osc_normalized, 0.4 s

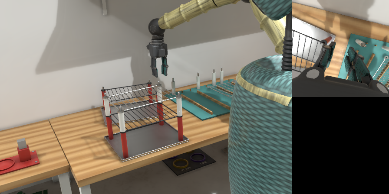R 876 -179 162, 0 1 -100, -26 -97 -1, 39. Base. Camera -422 780 651, 78 -52 -36, -58 -81 -8

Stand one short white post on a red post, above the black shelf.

[0.038, -0.461, -0.106, 0.000, 0.002, 0.080, 0.31, 0.000, 0.000, 0.000]
